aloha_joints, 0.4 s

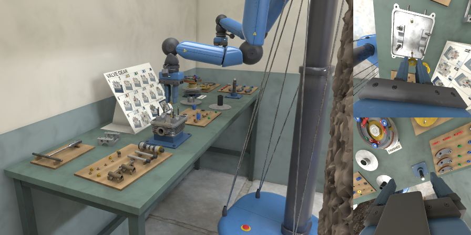R joints 20 28 81 0 -108 -20, 562 -393 265, 0 0 -100, 0 -100 0, 94. L joints 32 -5 105 0 -100 -110, 358 389 162, 0 0 -100, 98 20 0, 22. Torso joints 845. Base. Camera -434 1403 484, 57 -76 -30, -80 -60 0
[0.558, -0.080, 1.832, 0.001, -1.750, -1.928, 0.24, 0.354, 0.481, 1.406, 0.000, -1.887, -0.353, 1.00, 0.845, 0.000, 0.000, 0.000]

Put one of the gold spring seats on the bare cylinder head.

[0.561, -0.081, 1.796, -0.002, -1.712, -1.931, 0.00, 0.353, 0.481, 1.405, 0.000, -1.887, -0.353, 1.00, 0.845, 0.000, 0.000, 0.000]
